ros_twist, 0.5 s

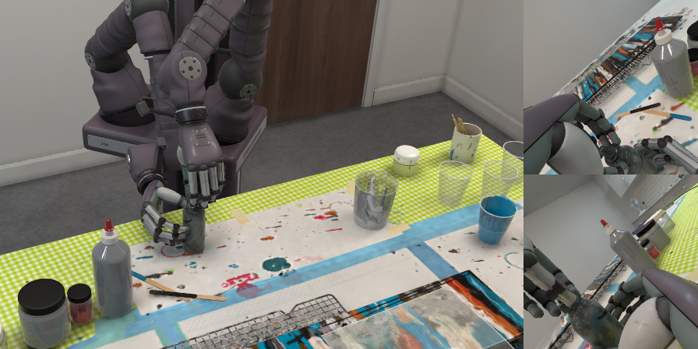R 593 272 63, 27 95 -13, 96 -27 4, 39, tips 14 13 140, 20 67 141, 4 67 141, -13 66 136, -27 63 121. L 595 275 133, 0 -1 -100, -78 -62 0, 23, tips 15 -24 140, 21 -61 140, 4 -62 140, -12 -57 136, -28 -59 121. Camera 1687 717 977, -80 -22 -55, -30 95 5

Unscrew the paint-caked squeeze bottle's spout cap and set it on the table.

right_twist: {linear: {x: 0.000, y: 0.000, z: 0.000}, angular: {x: 0.00, y: 0.00, z: 0.00}}
right_gripper: {position: 0.024}
right_thumb: {thumb_x: 0.000, thumb_y: 0.000, thumb_z: 0.000}
right_index: {index_x: 0.000, index_y: 0.000, index_z: 0.000}
right_middle: {middle_x: 0.000, middle_y: 0.000, middle_z: 0.000}
right_ring: {ring_x: 0.000, ring_y: 0.000, ring_z: 0.000}
right_little: {little_x: 0.000, little_y: 0.000, little_z: 0.000}
left_twist: {linear: {x: 0.001, y: 0.002, z: 0.002}, angular: {x: 0.00, y: 0.00, z: 1.42}}
left_gripper: {position: 0.008}
left_thumb: {thumb_x: 0.000, thumb_y: 0.000, thumb_z: 0.000}
left_index: {index_x: 0.000, index_y: 0.000, index_z: 0.000}
left_middle: {middle_x: 0.000, middle_y: 0.000, middle_z: 0.000}
left_ring: {ring_x: 0.000, ring_y: 0.000, ring_z: 0.000}
left_little: {little_x: 0.000, little_y: 0.000, little_z: 0.000}
